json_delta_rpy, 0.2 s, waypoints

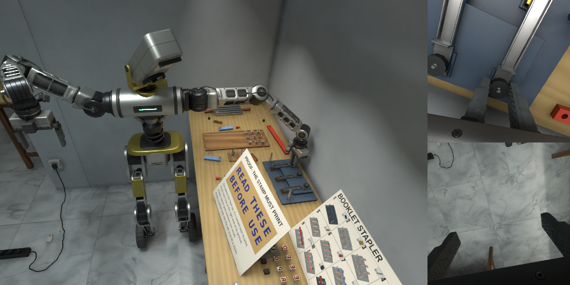R 317 -341 421, 0 0 -100, 0 100 0, 110. L 139 733 51, 0 0 -100, -98 -19 0, 25. Base. Camera 1096 109 1009, -77 14 -63, 15 99 4

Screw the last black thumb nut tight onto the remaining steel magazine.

{"right": {"position": {"x": 0.0, "y": 0.3, "z": 0.1}}, "left": {"position": {"x": -0.9, "y": -0.6, "z": -1.0}, "rotation": {"roll": 0.0, "pitch": 0.0, "yaw": -25.5}, "grip": 0.17}}
